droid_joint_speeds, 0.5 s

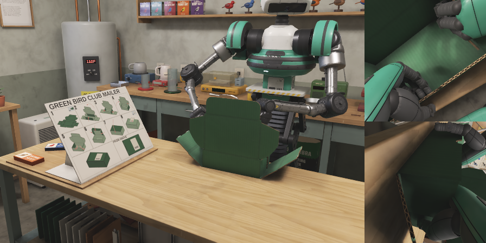R joints 37 44 -68 86 -84 10 69, 541 -107 33, 81 8 -59, -9 100 2, 0, tips 17 42 123, 23 53 125, 5 54 124, -12 55 121, -28 54 108. L joints 25 16 -42 92 22 -83 44, 426 27 21, -37 -14 -92, -93 3 37, 17, tips 15 -29 124, 21 -60 125, 4 -61 123, -12 -59 121, -27 -61 109. Torso joints 360. Base. Camera 1620 443 522, -82 -51 -28, -53 85 0

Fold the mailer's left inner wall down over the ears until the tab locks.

[0.00, 0.01, -0.01, 0.01, -0.01, -0.01, 0.01, 1.00, -0.001, 0.003, -0.001, 0.001, 0.003, 0.000, 0.000, 0.001, 0.002, 0.000, 0.000, 0.000, 0.000, 0.000, 0.000, -0.16, 0.17, -0.05, 0.54, -0.36, 0.05, 0.23, 0.36, -0.001, 0.040, -0.001, 0.000, -0.043, 0.001, 0.001, -0.041, 0.001, 0.000, -0.050, 0.001, -0.001, -0.051, 0.000, 0.001, 0.000, 0.000, 0.000]
